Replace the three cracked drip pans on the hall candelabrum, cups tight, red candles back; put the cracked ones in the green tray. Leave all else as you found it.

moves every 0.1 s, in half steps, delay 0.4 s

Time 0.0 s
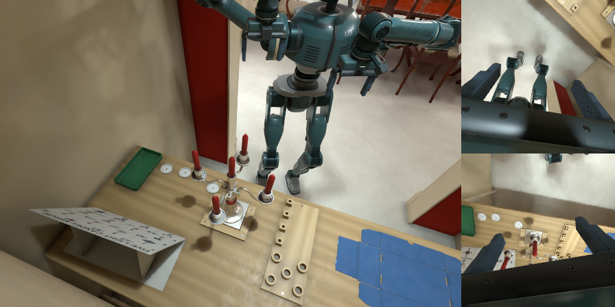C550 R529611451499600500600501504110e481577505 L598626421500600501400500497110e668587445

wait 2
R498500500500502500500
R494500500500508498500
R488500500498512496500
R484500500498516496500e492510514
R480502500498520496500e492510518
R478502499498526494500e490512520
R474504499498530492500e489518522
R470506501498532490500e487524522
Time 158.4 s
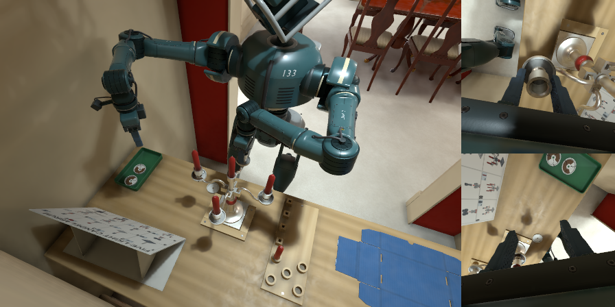C550 R425652397500600500471500596066e414609469 L515684400498600496482496402038e570621350

L500500500502380506500
L500500498502382504500
L500500500502380504500
L500500502502380504500
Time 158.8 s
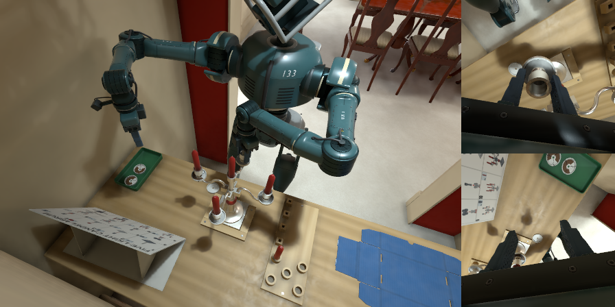C550 R425653397500600500471500596066e414609469 L515684400498600496563498423038e571622350

L500500502502388504483
L500500500502428504500
L500500498500472502500
hold
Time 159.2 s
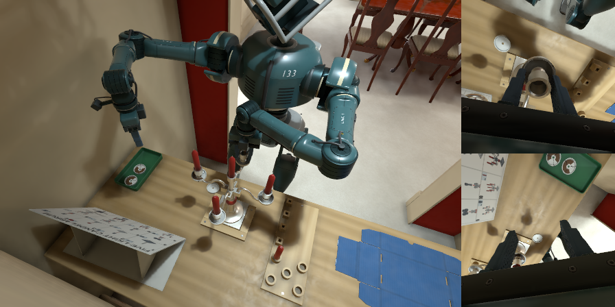C550 R425653397500600500471500596066e414609469 L515684400499600496600501498038e571626350

hold
L500500500498548498500
L500500500498596496500e500482498
L500500500498618496500
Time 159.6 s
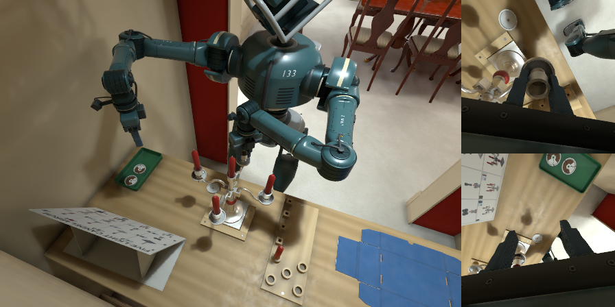C550 R425653397500600500471500596066e414609469 L515684400499600497592503540030e571627350

L500500500498618496500
L500502500496620494500
L498500500496620494500
L498500500498618496500
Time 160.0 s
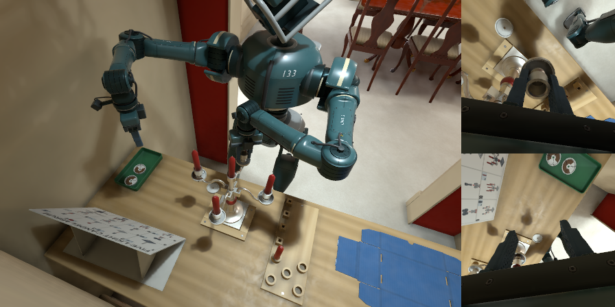C550 R425652397500600500471500596066e414609469 L515684400499600497600501497030e571624350

L500500498498622496500
L500500498498620496500
L500500500498620496500
L500500500498620496500
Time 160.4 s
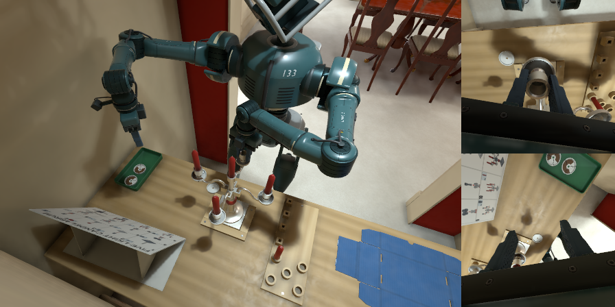C550 R425653397500600500471500596066e414609469 L515684400499600496563498422030e570622350

L500500500498620496500
L500500502498620494500
L500500502496620496500
L500500502498620496500
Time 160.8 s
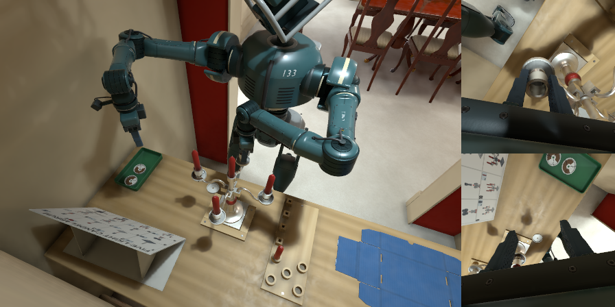C550 R425653397500600500471500596066e414609469 L515684400498600497481496402030e570620350

L500498502498622496500
L500498504498620496500
L500498504498620496500
L500498504498620496500
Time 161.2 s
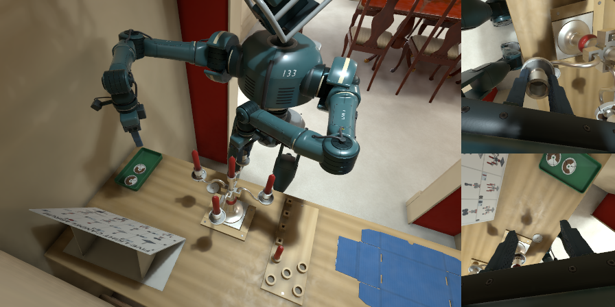C550 R425653396500600500471500596066e414609469 L515684400498600496413497451030e570619350

L502498504498620496500
L502498504498622496500
L502498504498622496500
L500498504498622496500
